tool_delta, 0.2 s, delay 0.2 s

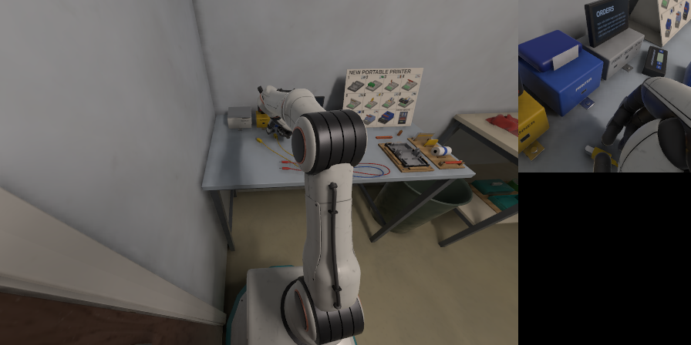R 87 533 783, -27 91 31, 91 14 39, 3, tips 25 49 154, 26 84 157, 9 62 105, -14 57 94, -30 56 84. Base. Camera 562, 0 73 68, 100 0 0

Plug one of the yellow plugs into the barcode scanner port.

R497505503497503507498t500503500i500496500m500500500r500500500l500500500 B500500500
